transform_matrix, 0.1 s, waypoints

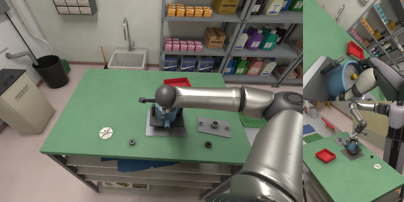R 479 -248 112, 0 0 -100, 73 -68 0, 81, tips 13 -11 102, 18 91 104, 3 82 105, -10 81 102. Base. Head -22 48. Camera 123 -32 616, 62 -25 -74, -38 -93 0
matrix: 0.681 0.732 0.005 0.479 0.732 -0.681 0.001 -0.248 0.004 0.003 -1.000 0.112; gripper: 0.081; thumb: 0.013 -0.011 0.102; index: 0.018 0.091 0.104; middle: 0.003 0.082 0.105; ring: -0.010 0.081 0.102
base: 0.000 0.000 0.000
head: -0.385 0.837

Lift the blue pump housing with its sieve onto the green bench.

matrix: 0.682 0.731 0.003 0.479 0.731 -0.682 -0.006 -0.248 -0.002 0.007 -1.000 0.114; gripper: 0.071; thumb: 0.012 -0.001 0.104; index: 0.017 0.079 0.107; middle: 0.003 0.074 0.105
head: -0.374 0.837
